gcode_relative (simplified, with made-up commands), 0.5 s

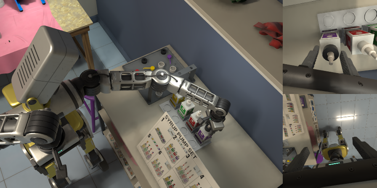R 340 -25 587, 0 0 -100, 0 -100 0, 110. L 458 613 156, 0 0 -100, -87 50 0, 53. Base. Camera 642 -20 1302, -40 36 -84, 62 78 4

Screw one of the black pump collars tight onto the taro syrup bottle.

T2 G91 G1 X-0.4 Y0.0 Z0.4 A0.0 B-0.1 C56.4 S53.0
